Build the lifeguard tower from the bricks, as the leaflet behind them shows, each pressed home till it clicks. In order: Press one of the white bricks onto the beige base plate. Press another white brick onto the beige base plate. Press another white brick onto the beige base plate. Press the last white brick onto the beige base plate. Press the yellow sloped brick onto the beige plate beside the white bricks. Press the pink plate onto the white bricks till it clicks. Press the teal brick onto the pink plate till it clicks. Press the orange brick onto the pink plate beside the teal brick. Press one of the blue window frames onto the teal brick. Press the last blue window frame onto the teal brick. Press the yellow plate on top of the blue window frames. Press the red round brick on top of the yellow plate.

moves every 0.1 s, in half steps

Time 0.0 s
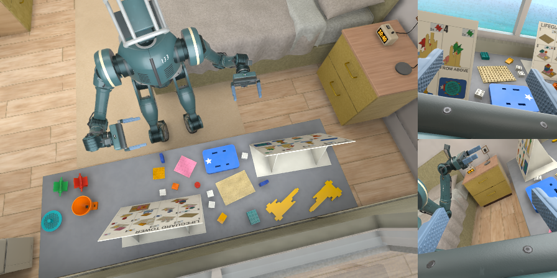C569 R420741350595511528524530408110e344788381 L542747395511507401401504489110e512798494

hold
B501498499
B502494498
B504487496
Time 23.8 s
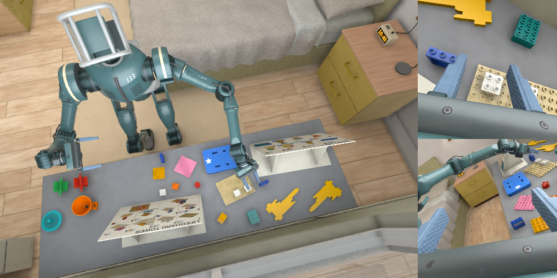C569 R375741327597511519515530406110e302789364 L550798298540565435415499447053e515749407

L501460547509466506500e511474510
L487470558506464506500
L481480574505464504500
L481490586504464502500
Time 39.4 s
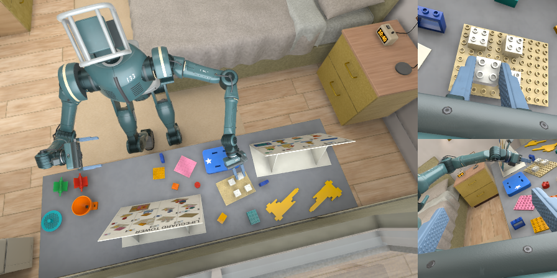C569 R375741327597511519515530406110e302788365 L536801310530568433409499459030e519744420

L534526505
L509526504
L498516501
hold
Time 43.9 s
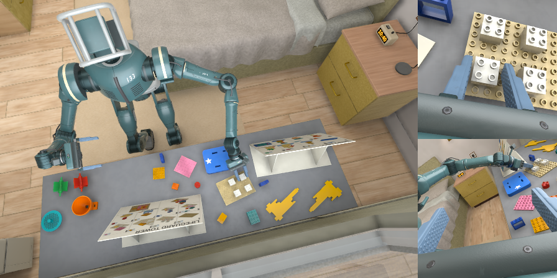C569 R375741327597511519515530406110e302788365 L539811310531569434409500458039e518748418

hold
hold
L500490500
L498478501
L495464503
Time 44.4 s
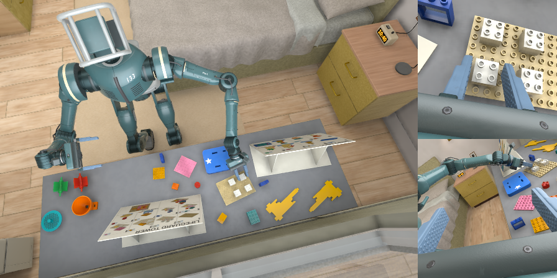C569 R375741327597511519515530406110e302788365 L538808311531569434409501458039e518747418

L489456505497504499500
L473446513497508499500
L455440522497510499500
L441434530496514498500
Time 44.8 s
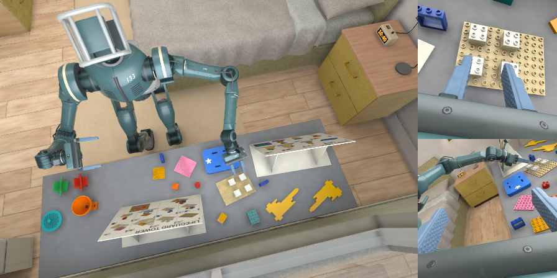C569 R375741327597511519515530406110e302788365 L533798313528567432407500463039e520743425

L433432533494516499500
L427432534494518499500
L424436536494518499500
L419444540493520500500
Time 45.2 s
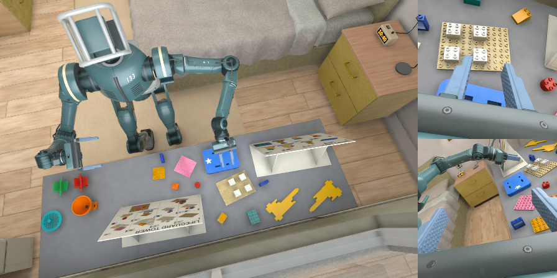C569 R375741327597511519515530406110e302788365 L515781322519563425403500476039e521738436

L414454543493522500500
L410466545493522500500
L411478542493522500500
L422486538493520500500
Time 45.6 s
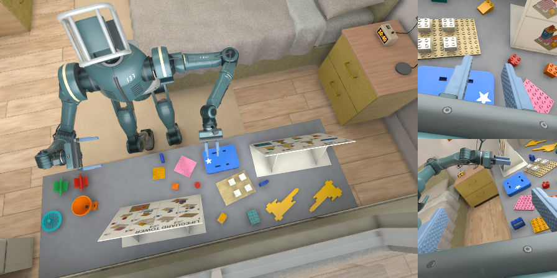C569 R375741327597511519515530406110e302788365 L496775332507559419400500492039e521735445

L435490532496516500500
L453494523498510501500
L469496515498508501500
L485498507
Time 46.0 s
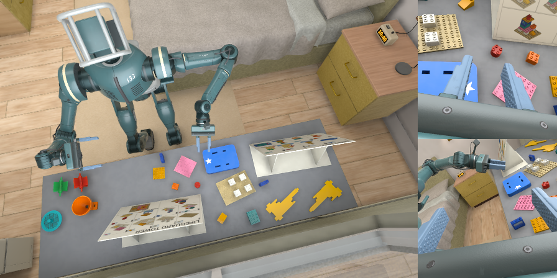C569 R375741327597511519515530406110e302788365 L488773336500557418400500499039e520734449

hold
hold
hold
B500501502
B501504506
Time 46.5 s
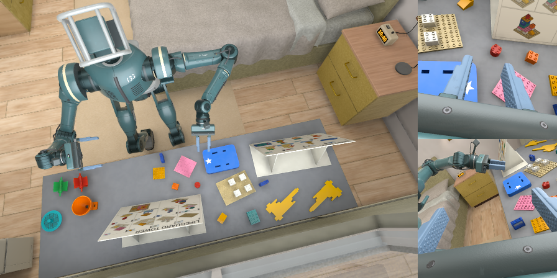C569 R376741327597511520516530406110e302788364 L488773337501557418400500499039e520734449

B503508513
B505512520
B507516527
B508520533
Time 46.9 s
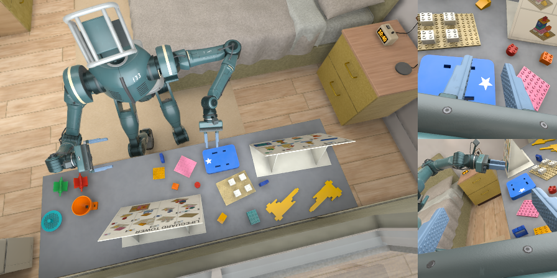C569 R389741325596511526522530407110e311788359 L500773343506557418400500493039e524734456

B509523538
B510526544
B510529549
B511532554
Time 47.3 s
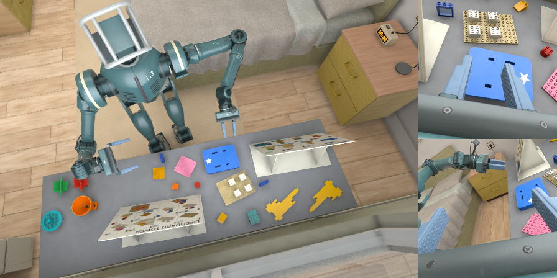C569 R417741325591511539534530411110e334788349 L525773358517557420402500479039e532734473

B512534557
B513536560
B514538562
B514539564
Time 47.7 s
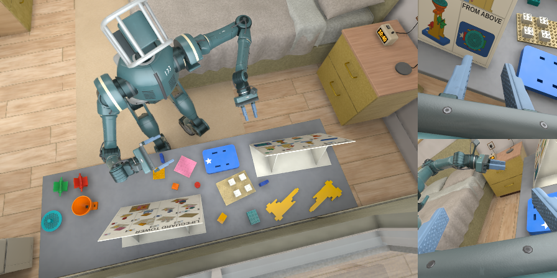C569 R449741330584511553548530418110e366788339 L550773380530557424407500464039e540734497

B514539566
B513539566
B513539565
B513538564
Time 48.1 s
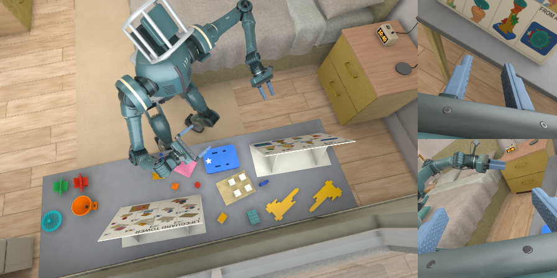C569 R486741344572511569564530429110e404788336 L575773412544557431416500446039e542734525

B513537562
B513535559
B512533555
B511531551
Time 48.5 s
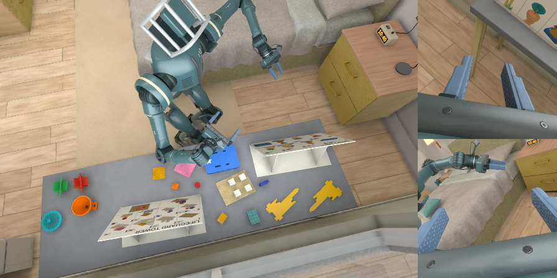C569 R521741364556511582577530443110e438788339 L594773449557557441428500430039e540734550

B511528547
B510525542
B508521537
B506518531
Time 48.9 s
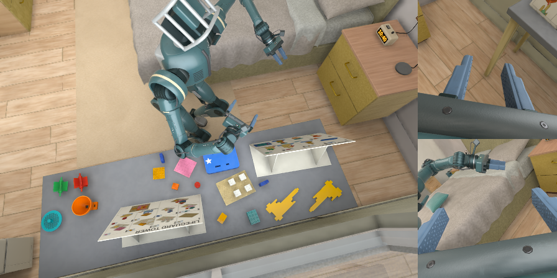C569 R538741378547511587582530452110e462788346 L602773471563557448436500423039e536734568

B505514524
B504510517
B503506510
hold
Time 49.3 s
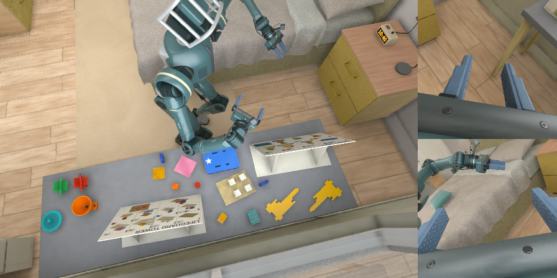C569 R546741386542511590585530456110e471788349 L604773482566557451441500419039e533734575

hold
hold
hold
hold
B499499501
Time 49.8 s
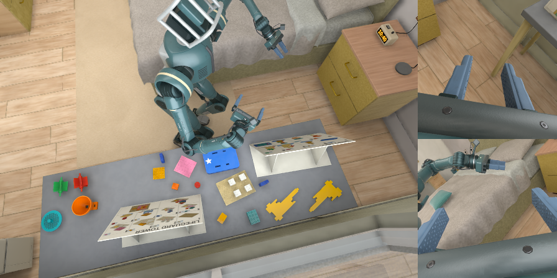C569 R546741386542511590585530456110e471788349 L604773482566557451441500419039e533734575

B496496505
B490490512
B483483521
B476476528
